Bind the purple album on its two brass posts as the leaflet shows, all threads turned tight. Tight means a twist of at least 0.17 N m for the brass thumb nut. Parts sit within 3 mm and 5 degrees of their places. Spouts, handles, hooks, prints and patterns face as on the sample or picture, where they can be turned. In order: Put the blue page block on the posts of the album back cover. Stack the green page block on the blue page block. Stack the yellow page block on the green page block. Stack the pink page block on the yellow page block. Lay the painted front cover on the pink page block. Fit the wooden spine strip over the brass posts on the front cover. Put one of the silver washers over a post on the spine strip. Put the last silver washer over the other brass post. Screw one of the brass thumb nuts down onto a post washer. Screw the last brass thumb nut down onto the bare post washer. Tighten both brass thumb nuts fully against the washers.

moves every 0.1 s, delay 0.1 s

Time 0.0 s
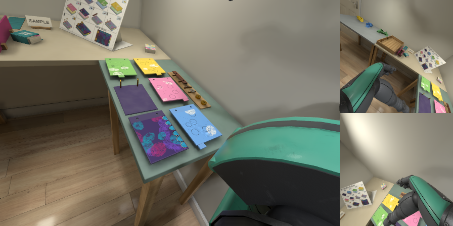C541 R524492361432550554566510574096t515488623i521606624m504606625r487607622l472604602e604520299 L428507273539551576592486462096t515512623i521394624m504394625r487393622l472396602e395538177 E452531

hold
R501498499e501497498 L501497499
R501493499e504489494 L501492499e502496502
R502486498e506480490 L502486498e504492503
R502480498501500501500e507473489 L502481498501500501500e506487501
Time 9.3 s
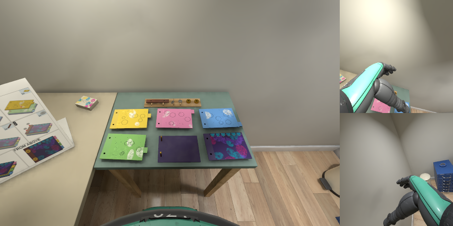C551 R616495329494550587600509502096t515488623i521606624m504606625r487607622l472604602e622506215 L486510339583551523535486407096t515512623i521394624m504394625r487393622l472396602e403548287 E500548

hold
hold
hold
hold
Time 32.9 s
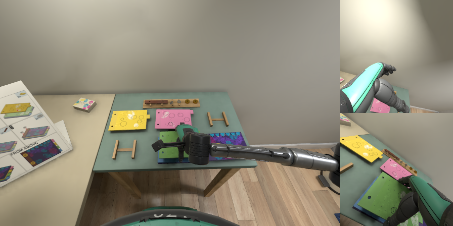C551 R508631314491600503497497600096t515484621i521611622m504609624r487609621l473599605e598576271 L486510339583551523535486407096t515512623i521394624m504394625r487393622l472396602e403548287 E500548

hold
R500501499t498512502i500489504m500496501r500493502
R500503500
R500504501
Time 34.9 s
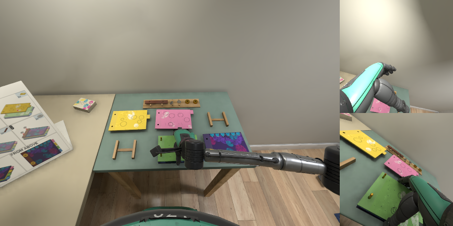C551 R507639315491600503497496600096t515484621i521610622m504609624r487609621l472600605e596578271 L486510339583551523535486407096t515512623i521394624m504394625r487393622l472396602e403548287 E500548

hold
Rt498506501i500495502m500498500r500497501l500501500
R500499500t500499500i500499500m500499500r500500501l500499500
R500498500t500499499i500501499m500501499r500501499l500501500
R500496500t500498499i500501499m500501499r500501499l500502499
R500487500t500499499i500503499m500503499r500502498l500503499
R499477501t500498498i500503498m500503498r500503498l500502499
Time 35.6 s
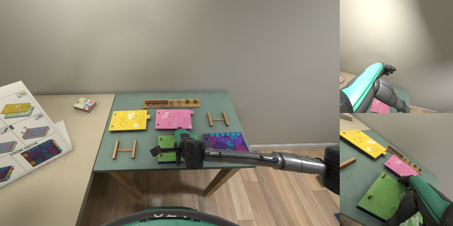C551 R507638314491600503497497600096t515482620i521612621m504610623r487610620l472601604e597578271 L486510339583551523535486407096t515512623i521394624m504394625r487393622l472396602e403548287 E500548

R492468505t500494497i500507495m500509495r500508495l501506496
R483467510t501494496r500508495l500511492e486494518
R469478518500500499500t500496498i500504497e471499524
R458494526t499499499e457504525
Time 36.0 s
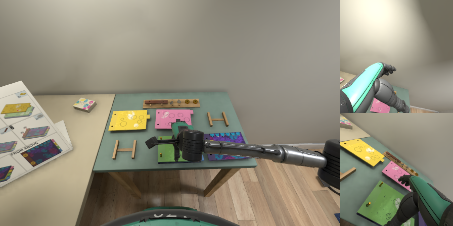C551 R502626318491600503497496600096t515476616i522619617m504618619r487618615l473608600e591576277 L486510339583551524535486407096t515512623i521394624m504394625r487393622l472396602e403548287 E500548

R452502530500500499500t500500499e450506523
R452502531500500499500e449503520
R452502530e448500517
R452502530e447497514
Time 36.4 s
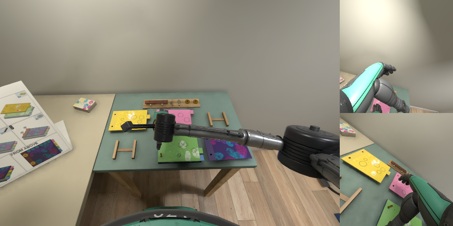C551 R481626331493600502497498600096t515475615i522619616m504619618r487619614l473610598e570577286 L486510339583551524535486407096t515512623i521394624m504394625r487393622l472396602e403548287 E500548

R452503530500500499500
R452502530
R452502530e443483507
R454502529501500500500e444473507
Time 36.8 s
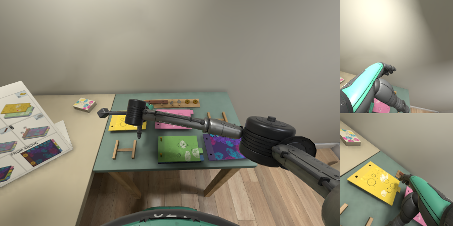C551 R464627341494600501496499600096t516475615i522619616m504619618r487619614l473610598e547573290 L486510339583551524535486407096t515512623i521394624m504394625r487393622l472396602e403548287 E500548

R463501524e452473504
R474500518e463482498
R487500510e480492497
hold
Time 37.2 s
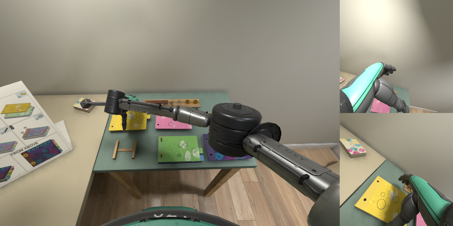C551 R450628350495600501496499600096t516475615i522619616m504619618r487619614l473610598e531565290 L486510339583551523535486407096t515512623i521394624m504394625r487393622l472396602e403548287 E500548

Rl499503497
hold
hold
hold
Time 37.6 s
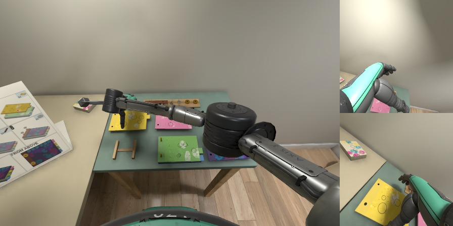C551 R449628350495600502496498600096t516475615i522619616m504619618r487619614l473610598e531565290 L486510339583551523535486407096t515512623i521394624m504394625r487393622l472396602e403548287 E500548

R501509498t500502502i500497502m500497501r500497502
R502517496500499499500t500503502
R502521496t500501501
R501519498t500502501i500498501
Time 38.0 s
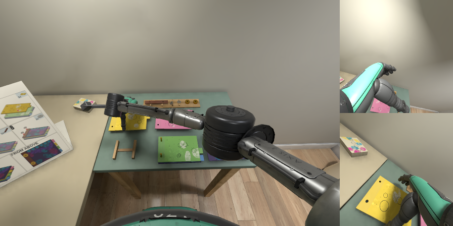C551 R450635349495600502495498600096t515477617i521616618m504617619r487617616l473610598e530568289 L486510339583551523535486407096t515512623i521394624m504394625r487393622l472396602e403548287 E500548

R500517499t499500500i499500500
R500512500t501500501
R500507500t500499500
hold
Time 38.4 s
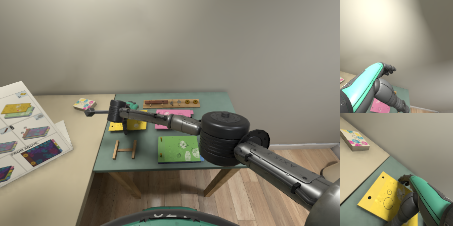C551 R450639349495600502495498600096t516478618i521616618m504617619r487616616l473611598e529569287 L486510339583551523535486407096t515512623i521394624m504394625r487393622l472396602e403548287 E500548

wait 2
Rt500506503i501494503m500496503r500495503l499491506
hold
Ri500495503m500495503r500495503l499492505
Ri500497502m500495503r500495503l500496502
